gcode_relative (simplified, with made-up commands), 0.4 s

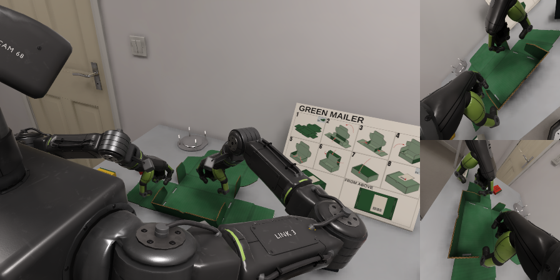R 493 -70 927, 0 -2 -100, 35 94 -2, 30, tips 16 15 110, 16 77 109, 6 43 74, -10 40 66, -22 39 60. L 422 79 919, -2 0 -100, -98 22 2, 30, tips 16 -16 109, 16 -79 111, 6 -44 73, -10 -42 63, -22 -40 56. Base. Camera -121 -380 1488, 77 40 -50, 45 -89 -1

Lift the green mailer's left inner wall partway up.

T1 G91 G1 X-28.5 Y23.9 Z-10.5 A4.9 B-5.5 C-18.1 S17.2
T1 M100 (thumb) 1.3 5.1 -0.7
T1 M100 (index) 1.3 -5.7 0.1
T2 G91 G1 X7.6 Y56.2 Z24.4 A-4.5 B-14.4 C-20.8 S47.0
T2 M100 (thumb) 0.4 4.3 8.2
T2 M100 (index) -0.1 -3.8 6.2
T2 M100 (ring) 0.0 1.0 1.9
T2 M100 (little) -0.1 0.0 1.6
